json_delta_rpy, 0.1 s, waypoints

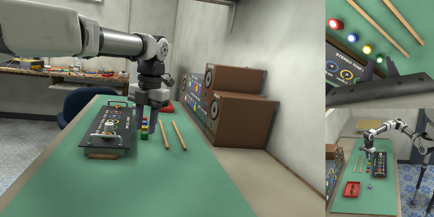R 704 -83 53, 0 0 -100, 70 -71 0, 35. Base. Camera 579 -616 272, 29 92 -27, 95 -27 12

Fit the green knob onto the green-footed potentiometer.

{"arm": {"position": {"x": -0.4, "y": -0.7, "z": -9.3}, "rotation": {"roll": 0.2, "pitch": 0.0, "yaw": 0.0}}, "base": {"forward": -0.5, "left": -0.1, "turn_left": 0.0}}
